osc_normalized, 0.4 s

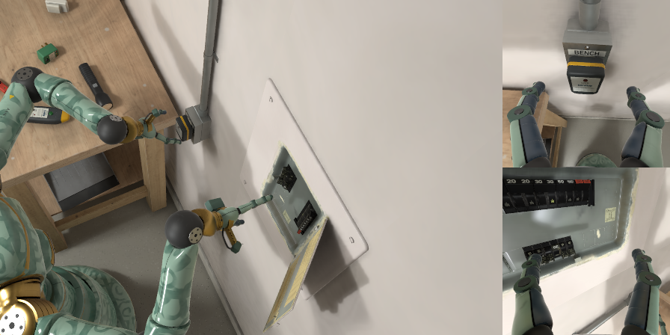R 511 -185 1362, 87 0 -50, -50 0 -87, 83, tips 0 -50 96, 0 49 97. L 486 159 1124, 83 0 -55, 0 -100 -1, 79, tips 0 45 96, 0 -45 97. Camera 230 -439 2383, 28 30 -91, 88 -45 13

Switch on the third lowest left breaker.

[0.001, 0.000, 0.000, 0.000, 0.000, 0.000, -1.00, 0.000, 0.000, 0.000, 0.000, 0.000, 0.000, -0.203, 0.004, 0.137, 0.000, 0.000, 0.000, -1.00, 0.000, 0.000, 0.000, 0.000, 0.000, 0.000]
